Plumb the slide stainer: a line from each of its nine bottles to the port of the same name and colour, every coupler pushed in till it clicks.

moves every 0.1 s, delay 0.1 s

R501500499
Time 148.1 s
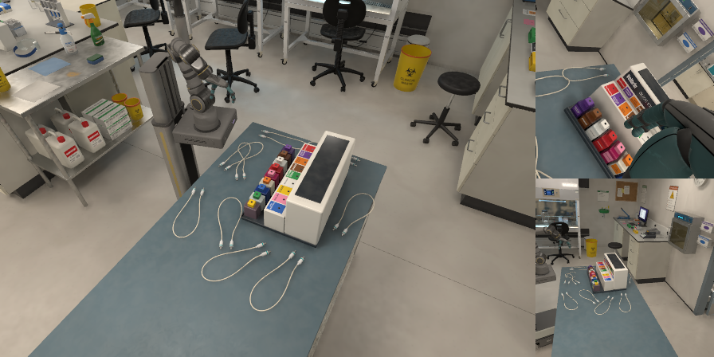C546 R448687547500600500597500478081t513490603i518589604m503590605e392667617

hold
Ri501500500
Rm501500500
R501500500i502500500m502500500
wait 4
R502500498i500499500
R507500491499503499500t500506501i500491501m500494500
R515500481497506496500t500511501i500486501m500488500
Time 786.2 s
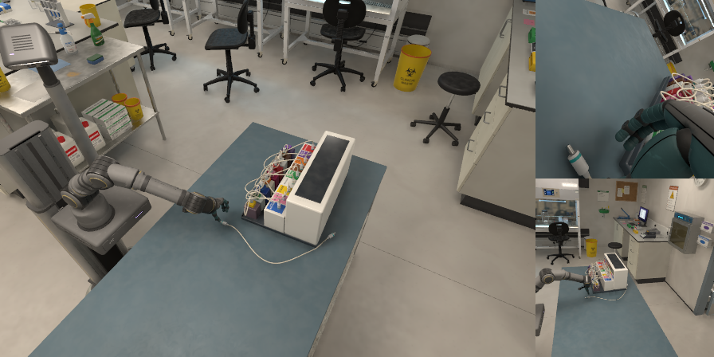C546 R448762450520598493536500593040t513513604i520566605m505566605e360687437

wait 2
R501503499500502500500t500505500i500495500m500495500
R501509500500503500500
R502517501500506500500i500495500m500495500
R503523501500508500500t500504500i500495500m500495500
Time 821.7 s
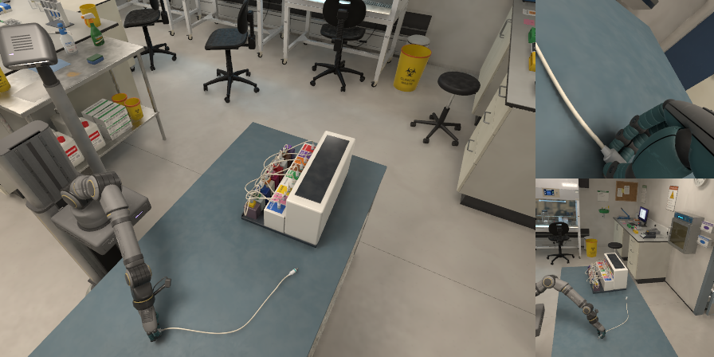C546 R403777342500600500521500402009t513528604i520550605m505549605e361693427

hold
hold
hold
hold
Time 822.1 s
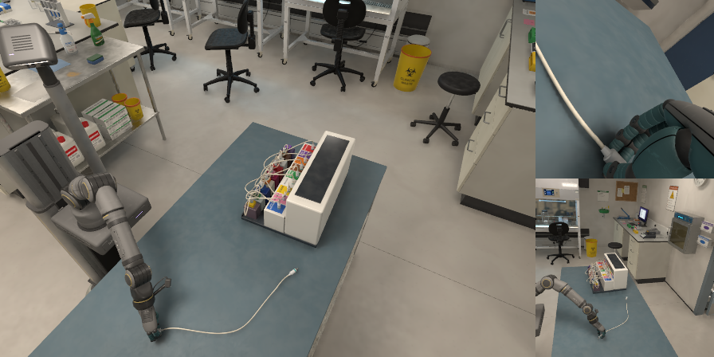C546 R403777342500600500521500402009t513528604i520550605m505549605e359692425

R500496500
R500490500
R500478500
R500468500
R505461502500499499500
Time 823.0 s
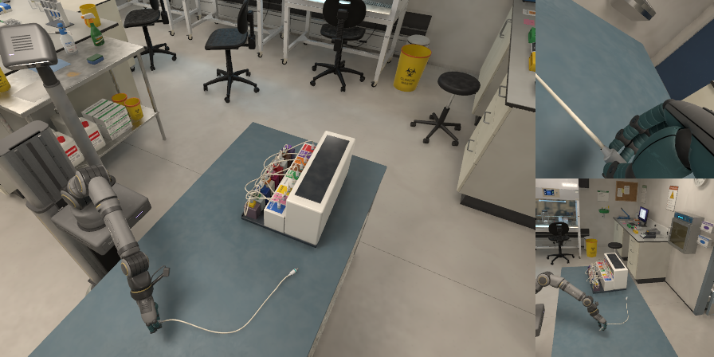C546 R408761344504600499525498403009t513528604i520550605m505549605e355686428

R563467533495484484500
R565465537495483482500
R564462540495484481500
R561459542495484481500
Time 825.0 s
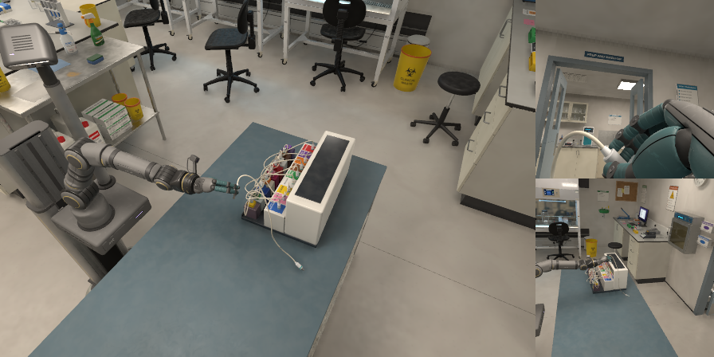C546 R471670405594534503527433431009t513528604i520550605m505549605e346674445

R472429484508513476500
R466438471511516479500
R462447462513518481500
R459459453515519485500
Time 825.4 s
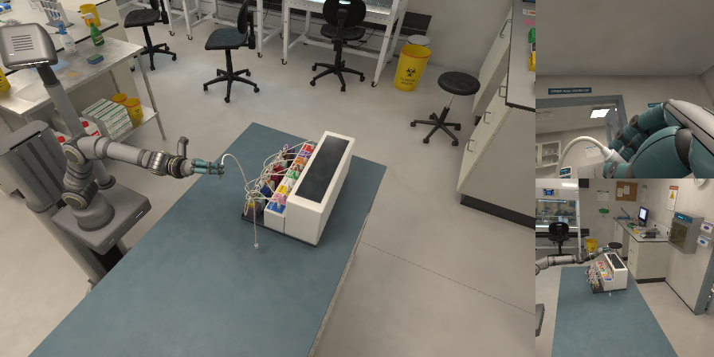C546 R464649402599512494503435424009t513528604i520549605m505549605e343672449

R457469447517519487500
R454478443518519490500
R452485439520519491500
R450492437522518493500
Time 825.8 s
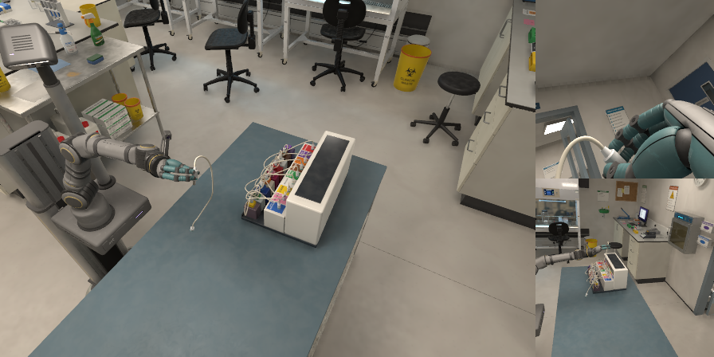C546 R448636383596499472475452416009t513528604i520549605m505549605e341671449

R448498436523517494500
R446503436524515494500
R445506438524514494500
R448505450523512494500
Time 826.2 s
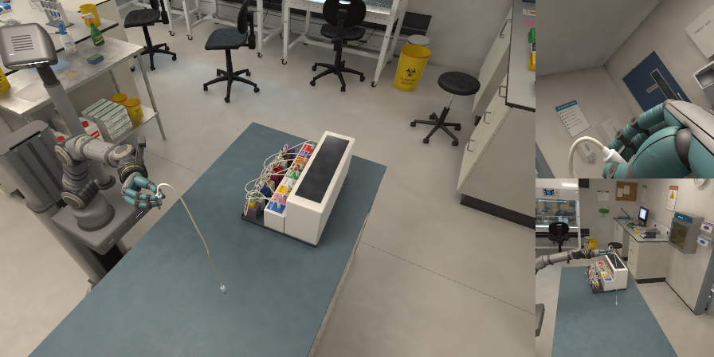C546 R431635362589502455456476413009t513528604i520549605m505549605e339671445

R455503468522511494500
R469498501519510494500
R483494532516509494500
R496490560513508494500
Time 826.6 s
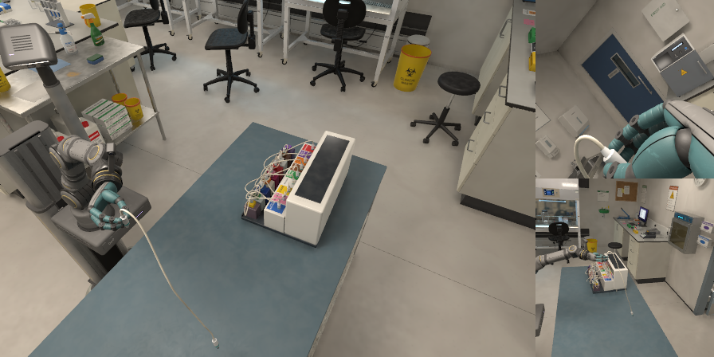C546 R417636353583507445445500417009t513528604i520549605m505549605e336670442

R502489575511507494500
R504490582511505493500
R503492585512503492500
R502494586513500492500
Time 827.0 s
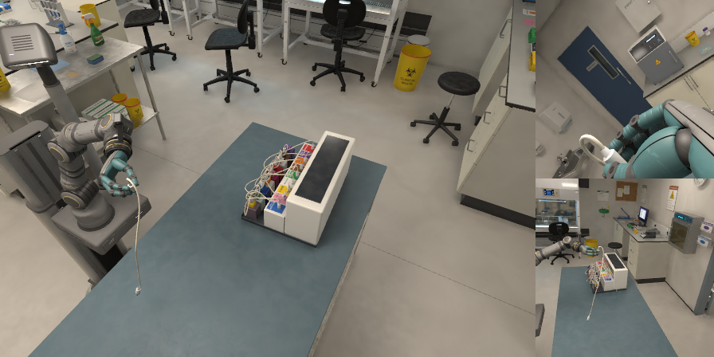C546 R417633376580509440440514422009t513528604i520549605m505549605e334668448

R502497586513498493500
R501499586514495494500
R501502585514493494500
R499504585515491495500
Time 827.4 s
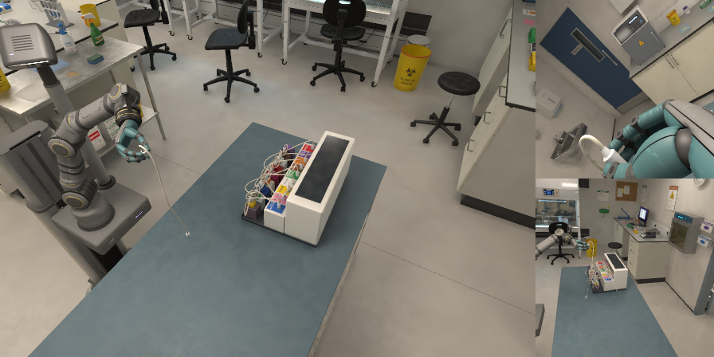C546 R418632400581511443442528423009t513528604i520549605m505549605e331667453

R497506585515489496500
R495508584516487498500
R494509584516485500500
R491510583515484502500
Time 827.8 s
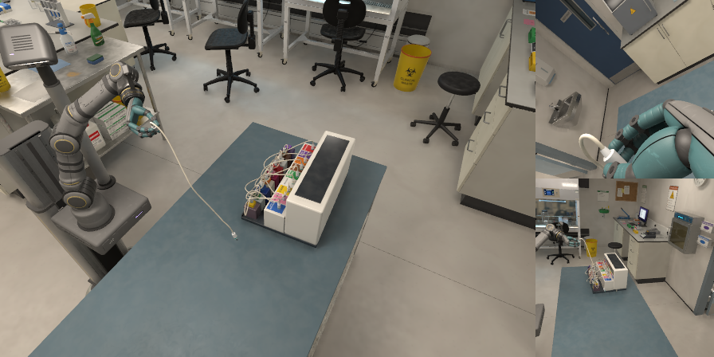C546 R417634428588516454452544424009t513528604i520549605m505549605e329667457

R489511582515482503500
R485511578514482504500
R484510572513482504500
R485508559510485504500
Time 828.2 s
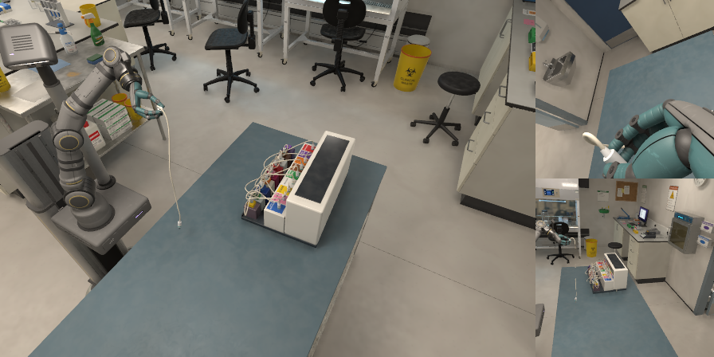C546 R413638458594525477466556424009t513528604i520549605m505549605e328667461

R489506543508489503500
R494504524505493502500
hold
R499500502
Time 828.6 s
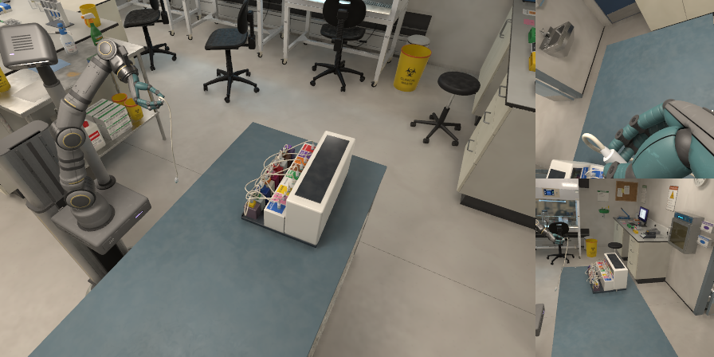C546 R409640473595529491474562426009t513528604i520549605m505549605e328667463

hold
hold
hold
hold
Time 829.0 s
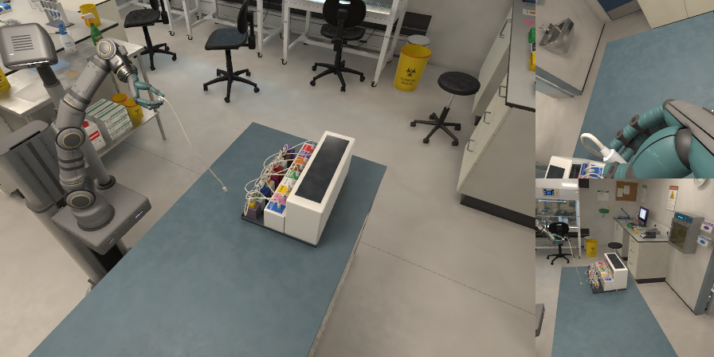C546 R409640473595529492474562426009t513528604i520549605m505549605e328667463

hold
R501500498
hold
Rt503516495i498492497
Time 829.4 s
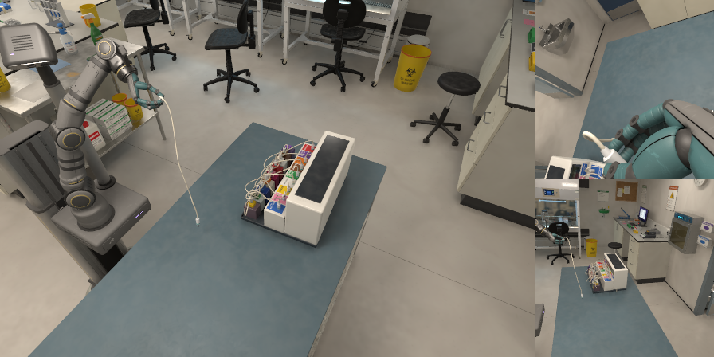C546 R409640473595529492474562426009t513528604i520549605m505549605e328667463

hold
hold
hold
hold
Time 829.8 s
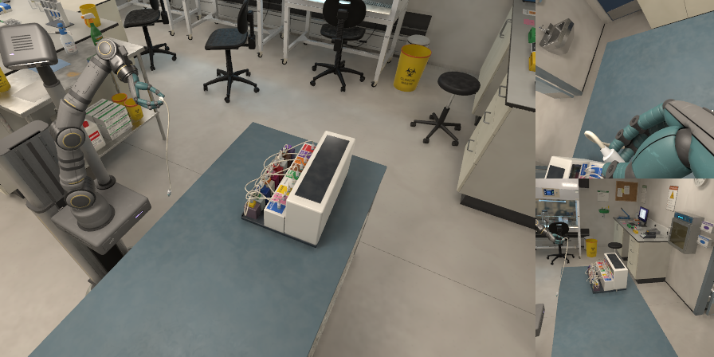C546 R409641473595529492474562426009t514528605i520550605m505549605e328667463

hold
hold
hold
Rt501516494m500494497
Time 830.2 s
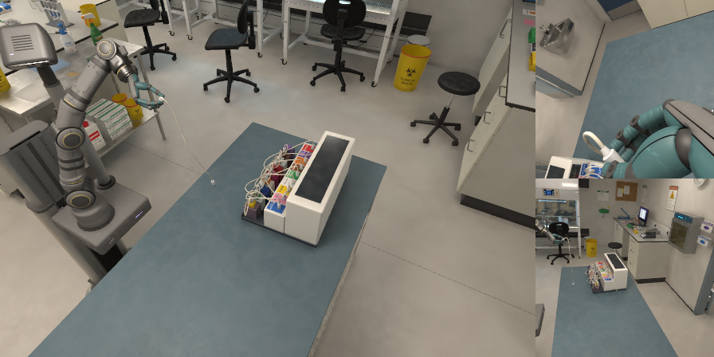C546 R409641473595529492474562426009t514528605i520550605m505548605e328667463

hold
hold
hold
hold
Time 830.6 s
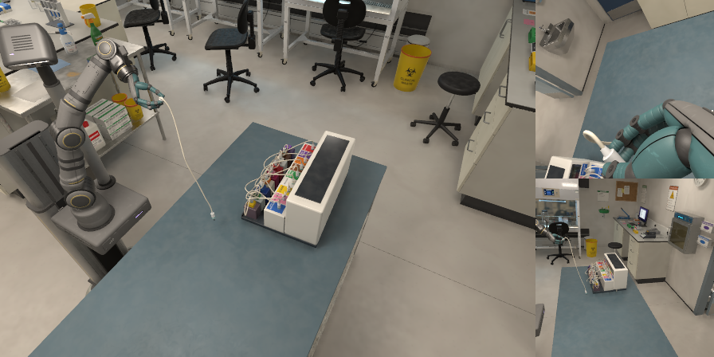C546 R409641473595529492474562426009t514528605i520550605m505549605e328667463

hold
hold
hold
hold
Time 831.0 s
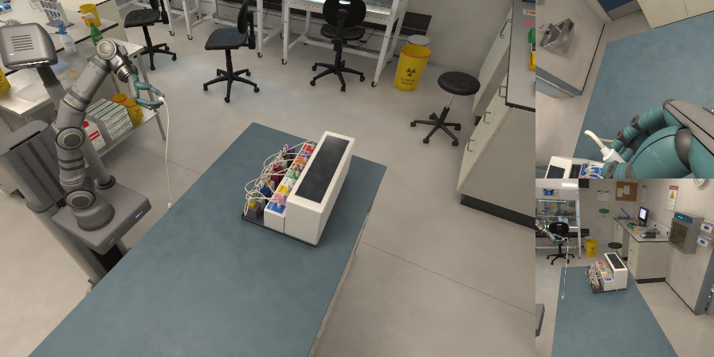C546 R409641473595529492474562426009t514528605i520550605m505549605e328667463

hold
hold
Rt500516494
hold
